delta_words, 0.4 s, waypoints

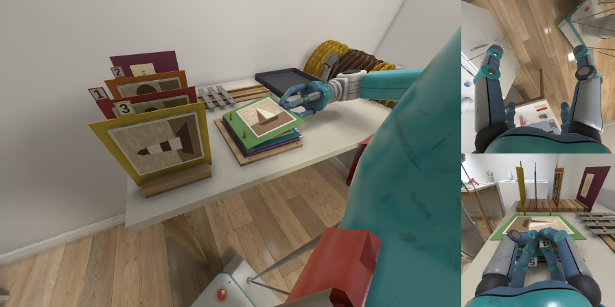R 142 207 368, -92 11 -37, -19 69 69, 2, tips 0 -9 122, 10 0 123, 0 6 123, -6 0 123. L -519 -99 -222, 0 100 -1, 71 1 71, 126, tips 0 73 123, 73 0 123, 0 -73 123, -73 0 123. Base. Head -45 46. Camera 247, 0 72 70, 100 0 0

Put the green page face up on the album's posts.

R left 1 up 1 near 1 tipaway 1 tipright 1 close 2t500499496i494500493m500496493r503500493 L left 1 down 1 away 1 tipaway 0 B500500500 E501500
